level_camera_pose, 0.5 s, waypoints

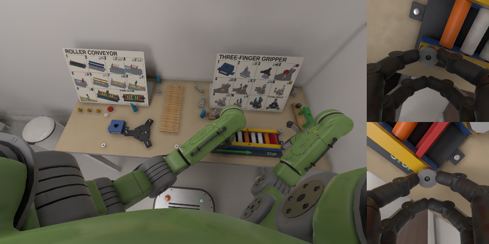R 492 717 242, -1 100 0, 80 0 61, 17, tips 17 -16 146, 18 16 146, -18 5 142, -18 -5 142. L 165 718 263, 0 100 1, 98 0 22, 17, tips 20 16 146, 18 -16 146, -18 -5 142, -18 5 142. Base. Camera 793, 0 88 47, 100 0 0
R623679311499600500580500561017t500500500i500500500m500500500r500500500 L541679316500600501598500522017t500500500i500500500m500500500r500500500 B500500500

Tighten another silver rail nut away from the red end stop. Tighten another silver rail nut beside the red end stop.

R623679310499600500580501560019t500498500i500502500m500502500r500498501 L541679316500600501598500521019t500502500i500499500m500498500r500502501
